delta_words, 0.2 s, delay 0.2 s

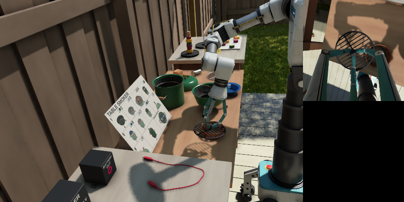R 176 733 1049, -29 95 -14, 52 28 81, 17, tips 0 -15 198, 12 8 199, -13 8 199. Base. Camera 1578, -7 47 88, 99 14 0

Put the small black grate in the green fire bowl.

R right 21 up 40 away 109 cw 10 tipright 2 close 15t500520493i476483488m527483487 B500500500
